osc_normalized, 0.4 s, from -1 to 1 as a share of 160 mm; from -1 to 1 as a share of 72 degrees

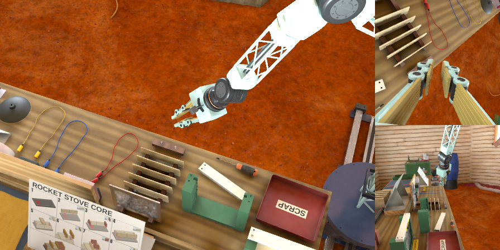R 943 363 293, 57 0 -82, 62 -66 43, 20. Base. Camera 539 1312 1822, 20 -51 -84, -93 -36 0

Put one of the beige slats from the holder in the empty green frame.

[0.163, 0.178, -0.563, 0.205, 0.041, -0.323, 0.77, 0.000, 0.000, 0.000]
